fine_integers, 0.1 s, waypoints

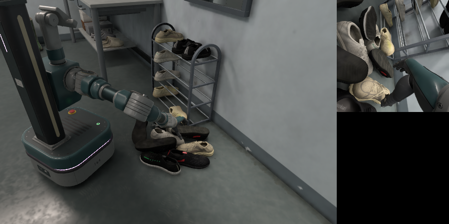R 402 -520 175, 30 -41 -86, 91 39 13, 96, tips 15 -11 123, 21 104 125, 4 104 125, -13 104 122, -27 101 104. Base. Camera -577 -984 1057, 71 41 -57, 51 -86 2
40232,-52023,17487,14826,21691,-2412,9600,1478,-1068,12324,2122,10434,12464,380,10445,12508,-1295,10434,12189,-2697,10055,10427,0,0,0

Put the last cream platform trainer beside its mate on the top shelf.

43454,-59414,13487,12916,21820,-4267,9583,1491,-1001,12322,2118,10448,12460,383,10459,12507,-1291,10450,12185,-2757,10303,10280,20,-8,4
